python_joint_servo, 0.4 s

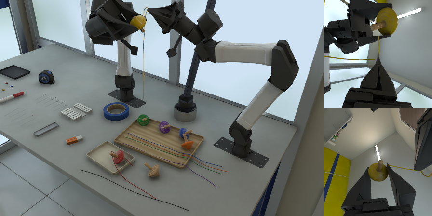R joints 29 -7 106 -53 39 60, 298 13 480, 1 90 44, -92 -16 35, 46. L joints 82 -23 123 -50 116 -88, 219 -11 497, 53 -62 58, -6 65 75, 0. Camera 933 603 750, -66 -52 -54, -63 78 2
right.servo_j([0.511, -0.128, 1.849, -0.926, 0.680, 1.047])
right.gripper.move(0.046)
left.servo_j([1.430, -0.396, 2.144, -0.876, 2.023, -1.534])
left.gripper.move(0.000)

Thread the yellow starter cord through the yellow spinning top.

right.servo_j([0.511, -0.144, 1.849, -0.974, 0.682, 1.056])
right.gripper.move(0.042)
left.servo_j([1.430, -0.396, 2.144, -0.872, 1.993, -1.532])
